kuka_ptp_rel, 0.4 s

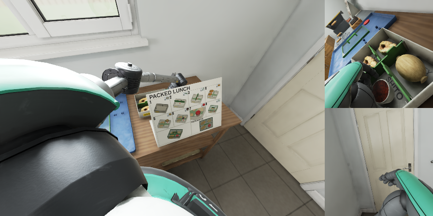R joints -11 124 37 137 52 -59 143, 472 -162 1376, 67 44 -60, 69 -65 30, 96, tips 15 -12 123, 21 106 124, 4 106 125, -13 107 122, -28 104 102. L joints 69 37 -94 52 -107 101 -22, 470 393 899, -1 0 -100, 76 -65 0, 49, tips 15 -2 124, 15 -90 126, 6 -43 72, -10 -40 63, -22 -40 56. Torso joints 398. Base. Head 40 48. Camera 65 51 1455, 50 43 -75, 64 -77 -1

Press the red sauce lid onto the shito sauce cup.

L: PTP_REL {A1 0.52, A2 0.64, A3 0.10, A4 1.14, A5 0.09, A6 0.66, A7 0.29}
L: GRIP(49.3)
L: SET_ring({ring_x 0.3, ring_y 0.1, ring_z 2.2})
L: SET_little({little_x -0.6, little_y 0.1, little_z 3.6})
